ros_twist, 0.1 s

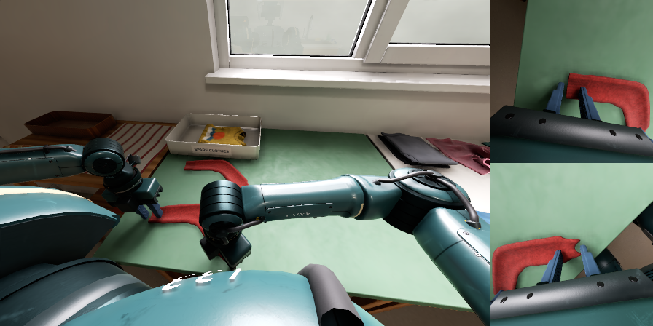R 229 130 18, 4 8 -100, -45 -89 -8, 34. L 237 369 20, 2 -7 -100, 41 -91 7, 29. Base. Head 22 42. Camera 107 31 435, 69 28 -67, 38 -93 0

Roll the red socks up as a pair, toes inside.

right_twist: {linear: {x: 0.000, y: 0.000, z: -0.008}, angular: {x: 0.00, y: 0.00, z: 0.00}}
right_gripper: {position: 0.034}
left_twist: {linear: {x: 0.000, y: 0.000, z: -0.007}, angular: {x: 0.00, y: 0.00, z: 0.00}}
left_gripper: {position: 0.029}
cmd_vel: {linear: {x: 0.000, y: 0.000}, angular: {z: 0.00}}
head: {pan: 0.00, tilt: 0.00}
